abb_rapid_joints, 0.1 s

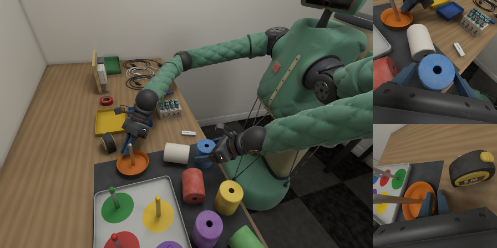R joints 75 8 -78 81 -123 53 48, 888 302 28, 43 57 -70, 54 -78 -31, 13. L joints -18 131 -10 136 -57 -4 -22, 595 354 63, 52 -48 -71, -67 -74 1, 90. Torso joints 520. Camera 773 789 592, -16 -73 -66, -99 15 8
T_ROB_R: MoveAbsJ [74.7,7.7,-78.4,81.0,-122.5,52.9,47.6], vmax, fine, tool0;
T_ROB_R: g_MoveTo 13.4;
T_ROB_L: MoveAbsJ [-18.4,130.8,-10.5,135.9,-56.6,-4.1,-21.9], vmax, fine, tool0;
T_ROB_L: g_MoveTo 89.7;
Set_torso [520.2];

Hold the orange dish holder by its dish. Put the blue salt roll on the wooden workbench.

T_ROB_R: MoveAbsJ [74.9,8.6,-78.1,82.6,-122.4,53.7,48.2], vmax, fine, tool0;
T_ROB_R: g_MoveTo 19.4;
T_ROB_L: MoveAbsJ [-15.3,129.4,-11.9,136.4,-57.0,-1.7,-22.0], vmax, fine, tool0;
